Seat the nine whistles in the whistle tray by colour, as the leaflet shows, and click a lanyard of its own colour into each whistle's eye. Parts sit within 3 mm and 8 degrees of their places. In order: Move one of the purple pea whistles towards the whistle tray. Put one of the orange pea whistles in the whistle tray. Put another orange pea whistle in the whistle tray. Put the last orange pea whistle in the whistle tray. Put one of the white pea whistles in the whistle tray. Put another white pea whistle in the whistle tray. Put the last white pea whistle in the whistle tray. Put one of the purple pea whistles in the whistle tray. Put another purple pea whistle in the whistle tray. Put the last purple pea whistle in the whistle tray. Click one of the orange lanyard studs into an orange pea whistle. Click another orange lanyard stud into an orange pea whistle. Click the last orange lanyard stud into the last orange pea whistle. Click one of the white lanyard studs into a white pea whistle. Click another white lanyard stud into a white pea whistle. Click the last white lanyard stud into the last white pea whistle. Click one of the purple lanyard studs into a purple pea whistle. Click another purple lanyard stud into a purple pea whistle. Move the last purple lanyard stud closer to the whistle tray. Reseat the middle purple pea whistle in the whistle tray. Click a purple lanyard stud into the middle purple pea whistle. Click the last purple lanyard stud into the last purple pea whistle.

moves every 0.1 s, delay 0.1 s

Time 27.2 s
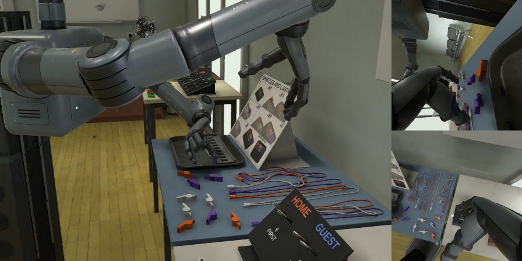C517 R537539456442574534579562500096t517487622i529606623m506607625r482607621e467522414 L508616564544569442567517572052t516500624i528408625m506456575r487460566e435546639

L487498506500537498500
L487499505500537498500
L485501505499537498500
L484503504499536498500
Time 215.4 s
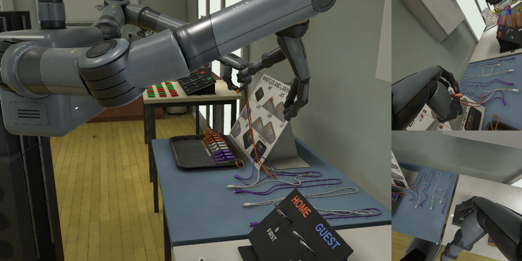C517 R536539456442574534579562500096t517487622i529606623m506607625r482607621e467522414 L539566590520598492420521557000t517467608i525446610m506456566r487458559e429502635

L504519558514503485500
L503520557516502484500
L499522551517501485500
L494526545516501487500
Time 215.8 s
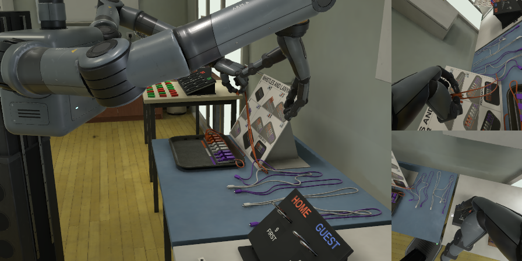C517 R537539456442574534579562500096t517487622i529606623m506607625r482607621e467522414 L541574616542590512428525565000t517467608i525445610m506456568r487459561e423502635

L488530538515501487500e502491497
L481537534515501486500e508487496
L473544529515501486500
L467548520514502485500
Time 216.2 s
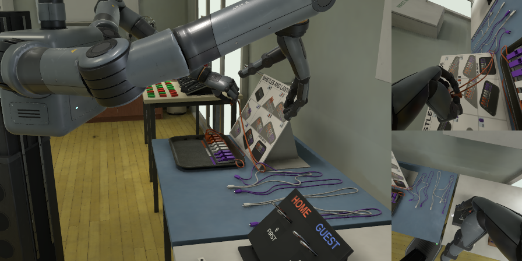C517 R537539456442574534579562500096t517487622i529606623m506607625r482607621e467522414 L535588632559575530434523572000t517467608i525445610m506456568r487459561e423499633

L465550514512502485500
L466552510510501487500
L469550507508501488500
L478543504505501491500t501496499i500504498
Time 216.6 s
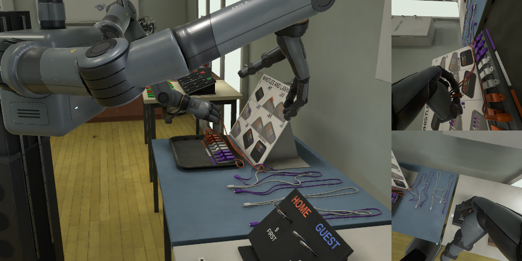C517 R536539456442574534579561500096t517487622i529606623m506607625r482607621e467522414 L520610638574555539442523578000t517467608i525446609m506456568r487459561e433504636

L486533502503501495500m500499499r500500499
L493521500t501495498r500499498
L497510500501500499500m500499498
Li500505497
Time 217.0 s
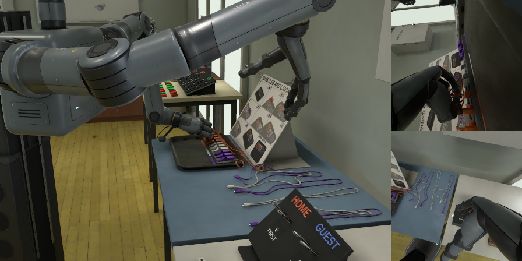C517 R537539456442574534579562500096t517487622i529606623m506607625r482607621e467522414 L515622639578548540445525580000t517467608i525446610m506456567r487459560e445515637

Lt501496498i500504497
Lt501497499i500503498m500500501
Lr500501501
Lm500501502r500501502
hold
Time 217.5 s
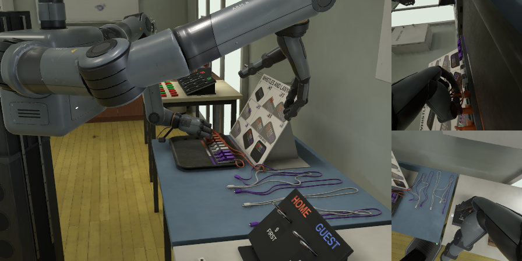C517 R537539456442574534579562500096t517487622i529606623m506607625r482607621e467522414 L515623639578548540445524580000t517467608i525445609m506455567r487458559e446516637

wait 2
L500501499499500500500
L500502498498499500500
L500503499498498501500
L500504499498498501500
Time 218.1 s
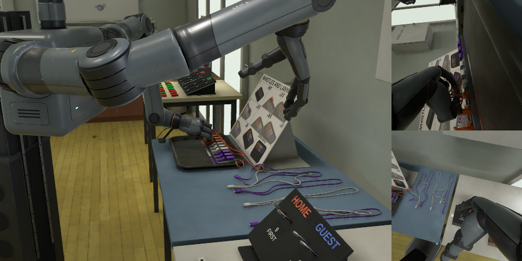C517 R537539456442574534579562500096t517487622i529606623m506607625r482607621e467522414 L515623639578549540444526579000t517467608i525445609m506456568r487459561e447516637

L500503499
L500503500
L500503500
L499504500
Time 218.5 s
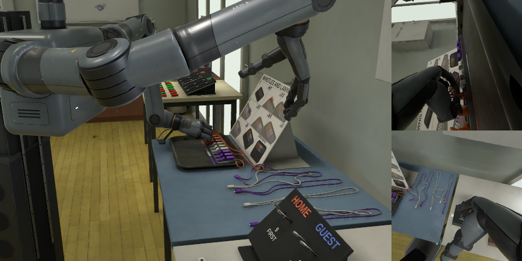C517 R537539456442574534579562500096t517487622i529606623m506607625r482607621e467522414 L515625638577550540443526577000t517467608i525445609m506456568r487459561e447517637

L499504500
L500504500
L500503500
L500503500
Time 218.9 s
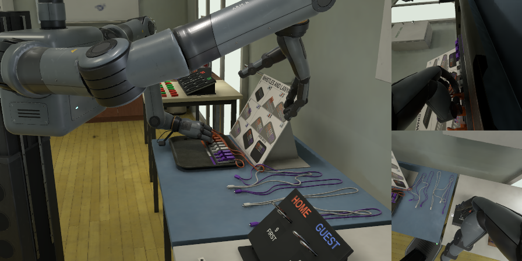C517 R536539456442574534579562500096t517487622i529606623m506607625r482607621e467522414 L515626638577549540443527577000t516467608i525445609m506456568r487459561e449519637

L499503500
Lt502497499i500504498m500500501
hold
L500501500t502496499m500500499r500500499
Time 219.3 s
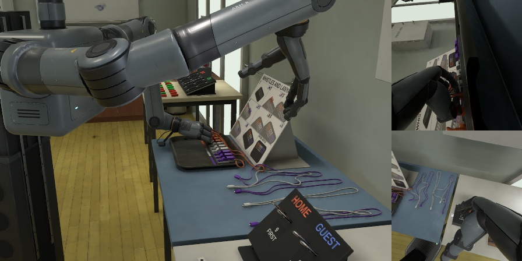C517 R536539456442574534579562500096t517487622i529606623m506607625r482607621e467522414 L515627638577549540443527577000t516467608i525445609m506456568r487459561e449519637

L500499500i500505497m500499498r500499498
L500497500t502496498
L500497500
L500498500t502497499i500504498
Lt501497499m500501501r500501501
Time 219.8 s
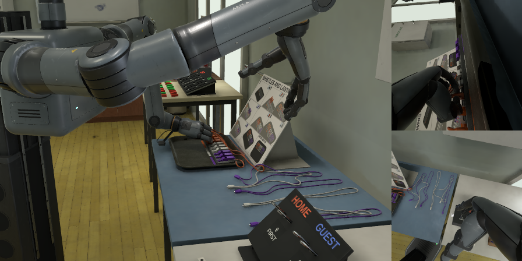C517 R537539456442574534579562500096t517487622i529606623m506607625r482607621e467522414 L515626638577550540443526577000t517467608i525445609m506455567r487458559e448518637

Lr500501502
Lm500500502
hold
hold
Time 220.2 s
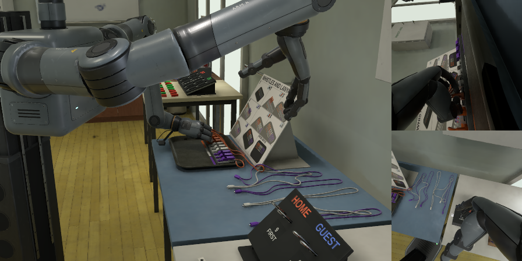C517 R537539456442574534579562500096t517487622i529606623m506607625r482607621e467522414 L515626638577550540443526577000t517467608i525445610m506456568r487459561e448518637

L500501500t501499500i500502499
L500502500t501500500i500501500m500501499
L500502500t500501500i500499500
Lt500502500i500498500
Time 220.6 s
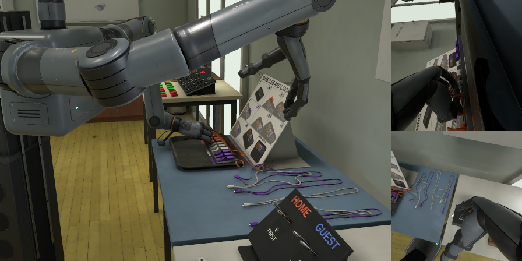C517 R536539456442574534579562500096t517487622i529606623m506607625r482607621e467522414 L515626638577550540443527577000t517467608i525445610m506456568r487459561e449519637

Lt499503500i500497500
L499499500t500503500i501496500
L497496498t500505500i501492500m500500503r500501502
L494491496t501502500i501494499m500500505r500501504
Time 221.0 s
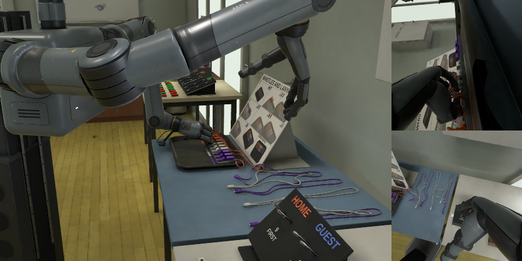C517 R537539456442574534579562500096t517487622i529606623m506607625r482607621e467522414 L515626638577550540443527577005t517470608i525442610m506457568r487459561e449519637

L491482492499501501500m500500506r500501505
L490475485497502503500t500499500
L496478465493502506500m500500503r500500502
L504484447488502509500
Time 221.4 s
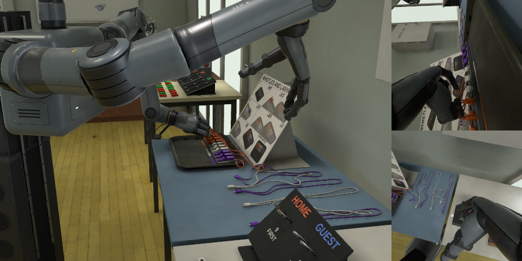C517 R537539456442574534579562500096t517487622i529606623m506607625r482607621e467522414 L511620635576552538443526578009t518472608i525436609m506457573r487460565e442511637

L507488439483502511500r500500501
L506490438479503511500
L505490438474503510500
L504490441471504510500
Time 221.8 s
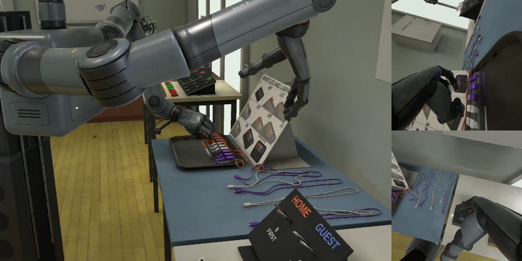C517 R537539456442574534579562500096t517487622i529606623m506607625r482607621e467522414 L513614606567572518440538571008t517471608i525436609m506457575r487460567e436506636

L503491441470506510500
L504492441470508509500
L506494440473510510500
L508496440477513512500
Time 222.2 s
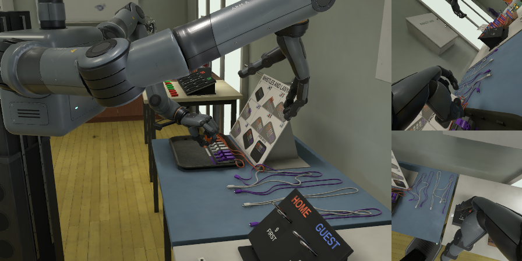C517 R536539456442574534579562500096t517487622i529606623m506607625r482607621e467522414 L514610578554581477439557555008t517471608i525436609m506457575r487460567e441508636

L513499441486516517500e530513496
L517502442495519522500
L520503451505519522500
L519505461511517521500
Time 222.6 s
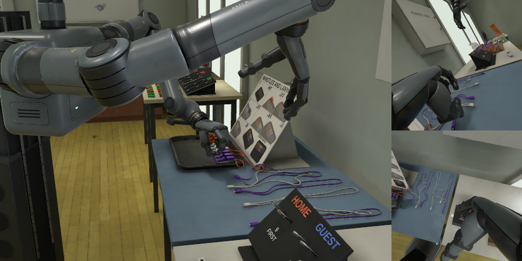C517 R536539456442574534579561500096t517487622i529606623m506607625r482607621e467522414 L520611551522586454438548562008t517471608i525436609m506457575r487460567e454515634

L517503470511513516500e536503482
L514504478510509512500e538492476
L511504482509508510500e542479466
L510504482509508509500e544471456
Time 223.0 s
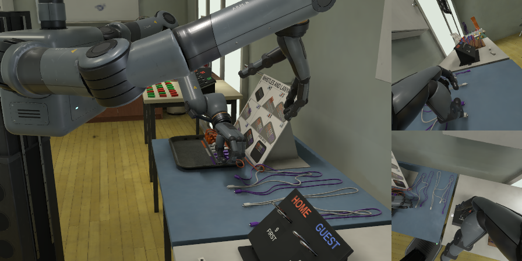C517 R536539456442574534579562500096t517487622i529606623m506607625r482607621e467522414 L526613539493594468443523579008t517471608i525436609m506457575r487460567e471516626

L512503481508507509500e541471449
L513504480508506510500e536478446
L514505477507506510500e531490448
L514508473506506511500e527504452
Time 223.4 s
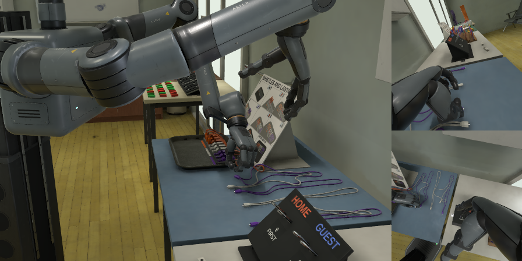C517 R537539456442574534579562500096t517487622i529606623m506607625r482607621e467522414 L530615532479596480449507586008t517471608i525436609m506457575r487460567e489504605

L513517469504504513500e525522456
L511524468502503514500e521532460
L506521477500501510500e513529475
L502512489499500505500e505519492
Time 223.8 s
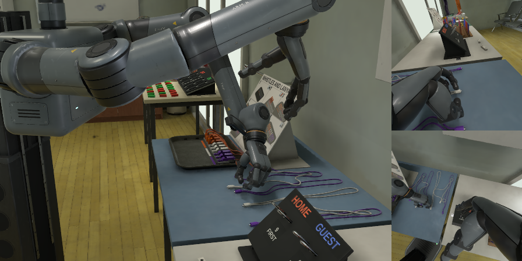C517 R537539456442574534579562500096t517487622i529606623m506607625r482607621e467522414 L535623518458590489457491590008t517471608i525436609m506457575r487460567e500512584

L500505497e501508499
L500501500
hold
hold
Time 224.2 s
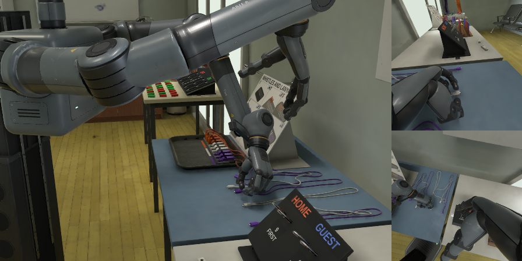C517 R536539456442574534579562500096t517487622i529606623m506607625r482607621e467522414 L535625516455589488457490590008t517471608i525436609m506457575r487460567e501517582

hold
hold
hold
L501502498t500501500i500499500
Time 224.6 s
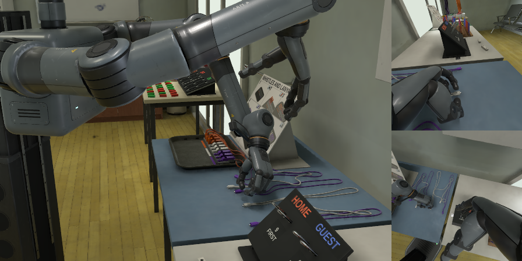C517 R537539456442574534579562500096t517487622i529606623m506607625r482607621e467522414 L535625516456589488457491590008t517471608i525436609m506457575r487460567e501517582

L503505494e501510500
L505510490e501517500
L506515489499500499500i500499500e502522497
L504517491e502522497
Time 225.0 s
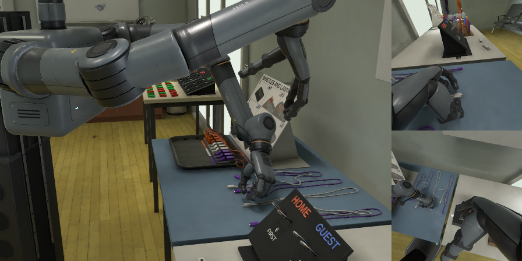C517 R537539456442574534579562500096t517487622i529606623m506607625r482607621e467522414 L537628513456589488457491590010t517472608i526435609m506457575r487460567e502521581

Re500502500 L501515495e500519501
L500510499e500514502
L500506500e498508504
hold
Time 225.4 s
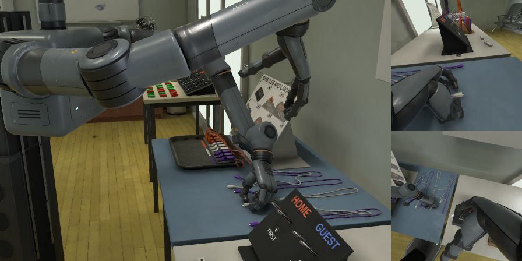C517 R537539456442574534579562500096t517487622i529606623m506607625r482607621e467522414 L537634511456589487457492590010t517472608i526435609m506457575r487460567e502529581

hold
L500501500
hold
Lt500498500i500503500
L500500500t500495500i500505500
hold
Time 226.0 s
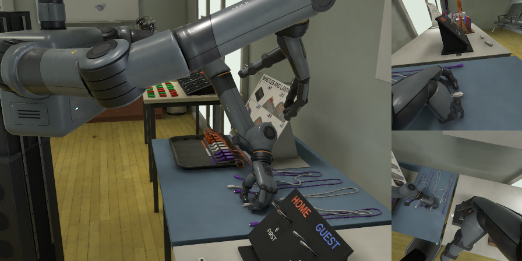C517 R536539456442574534579562500096t517487622i529606623m506607625r482607621e467522414 L537634511456589487457492590010t518472607i526435609m506457575r487460567e502530581

Li500505500
Li499505500
Li499505500
Lt499498501i499505500
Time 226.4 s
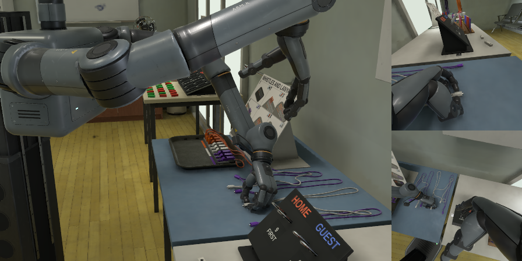C517 R537539456442574534579562500096t517487622i529606623m506607625r482607621e467522414 L537634511456589487457492590002t518467607i525441609m506457575r487460567e502530581

Lt500501500i500501499
Lt500499499i500502498m500500498r500500498
L499500500t500498498m500500497r500500497e498501504
L500496500t500496498i500504498e499501505
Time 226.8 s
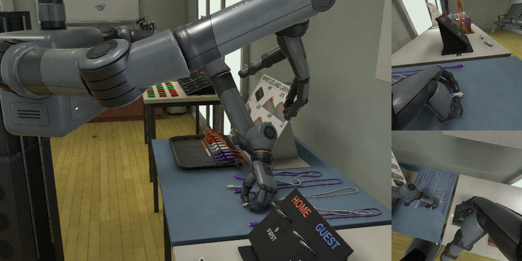C517 R536539456442574534579562500096t517487622i529606623m506607625r482607621e467522414 L537634511456589487457492590001t518467607i525444609m506457575r487460566e502530581

L500490501t500497499i500503499m500500497r500500497e499495506
L500482501t501498500i500502500m500500497r500500497e497488509
Re500499500 L500472503500500499500m500500497e497481512
L502461512501500498500r500499498e493474522
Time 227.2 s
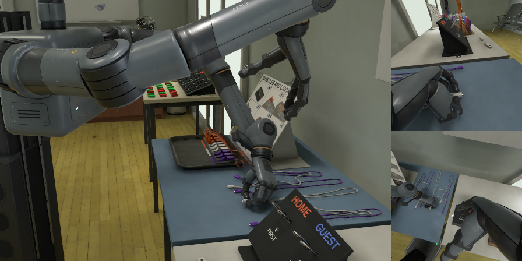C517 R537539456442574534579562500096t517487622i529606623m506607625r482607621e467522414 L537630511456589487457492590000t517467607i525445608m506457571r487460563e501528584

L503452523501499495500
L505449532501498490500e480464539
L506450537501498486500t501497499i500503499
L508452539500496482500m500499499
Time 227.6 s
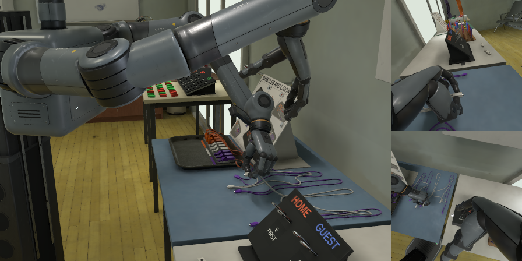C517 R537539456442574534579562500096t517487622i529606623m506607625r482607621e467522414 L539611520465593488454495589000t517467607i525444609m506457569r487459561e495514598

L509453539499494478500t501496499i500504499m500499498r500499499
L511452538499491474500i500504498
L512453536498489472500t501495498m500500498r500499498
L512456532498487472500
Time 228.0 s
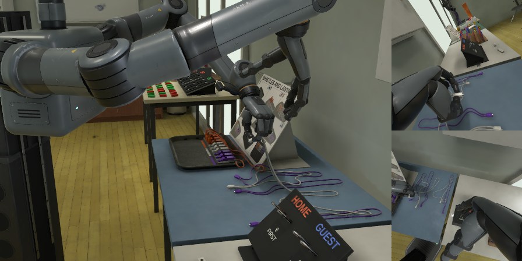C517 R537539456442574534579562500096t517487622i529606623m506607625r482607621e467522414 L544593535494599486448509585000t517467607i525445609m506456568r487459560e477503617

L514459529499485472500m500500498
L515460527500484472500
L515460527501483473500
L514458530503483474500
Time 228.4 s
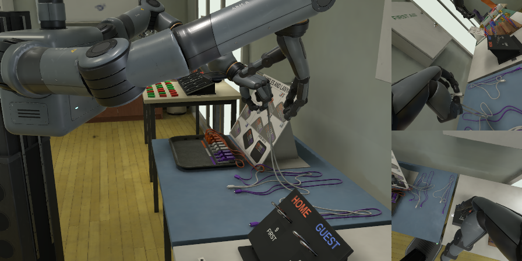C517 R536539456442574534579562500096t517487622i529606623m506607625r482607621e467522414 L552571551544589489441538571000t517467607i525445609m506456565r487458559e457505631

L511460533504483476500
L500478538506485481500
L492501544509488487500
L495519549510492492500
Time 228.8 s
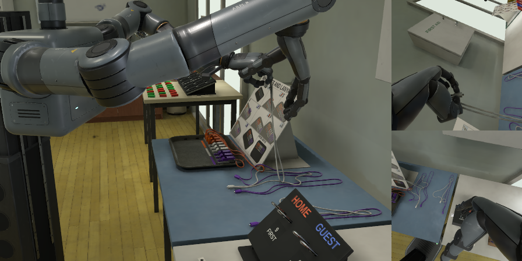C517 R536539456442574534579562500096t517487622i529606623m506607625r482607621e467522414 L556554566573568508442556559000t517466607i525445609m506456565r487458559e445506635

L501529551511496496500
L502533553511499500500t501496499
L499534552511501502500t501497499i500502499m500500501
L492534551511501502500m500500502r500501501
